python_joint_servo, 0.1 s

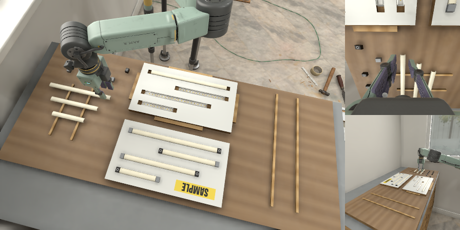R joints -46 107 85 104 72 91 26, 702 -71 85, -1 0 -100, 100 8 -1, 30. Torso joints 590. Base. Camera 971 246 737, -36 -9 -93, -31 95 3
arm.servo_j([-0.796, 1.865, 1.483, 1.818, 1.260, 1.588, 0.452])
arm.gripper.move(0.030)
torso.move(0.590)
base.move(0.000, 0.000, 0.000)

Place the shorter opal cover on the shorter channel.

arm.servo_j([-0.654, 1.862, 1.519, 1.692, 1.276, 1.585, 0.441])
